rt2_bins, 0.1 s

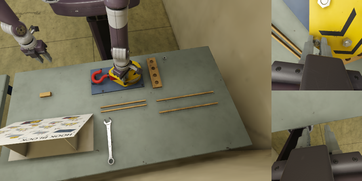R 266 -326 146, -1 0 -100, -1 -100 0, 35. L 419 78 99, 0 -1 -100, -70 71 -1, 18. Base. Camera 811 81 816, -39 6 -92, 16 99 0

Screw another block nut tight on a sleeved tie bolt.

0 128 128 128 128 128 128 160 128 128 128 129 128 91 255 128 128 128
